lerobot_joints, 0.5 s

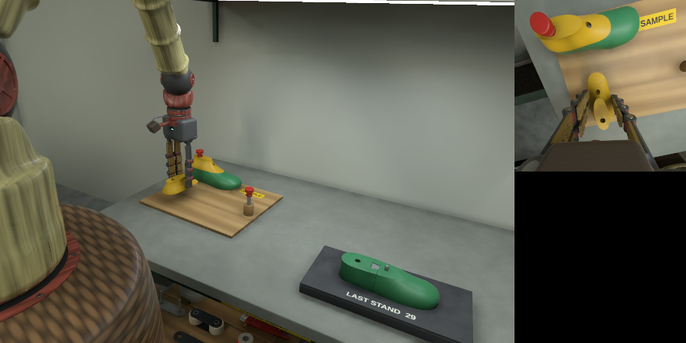R joints -35 40 31 71 0 38 35, 576 383 68, 0 0 -100, -1 -100 0, 45. Torso joints 350. Camera -13 -398 495, 70 60 -38, 66 -75 4
{"j1.pos": -34.9, "j2.pos": 39.6, "j3.pos": 30.7, "j4.pos": 71.3, "j5.pos": 0.2, "j6.pos": 37.7, "j7.pos": 35.1, "grip.pos": 34, "t1.pos": 349.6}

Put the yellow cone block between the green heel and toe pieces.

{"j1.pos": -24.1, "j2.pos": 26.9, "j3.pos": 33.5, "j4.pos": 82.9, "j5.pos": 0.2, "j6.pos": 36.8, "j7.pos": 43.6, "grip.pos": 28, "t1.pos": 349.6}
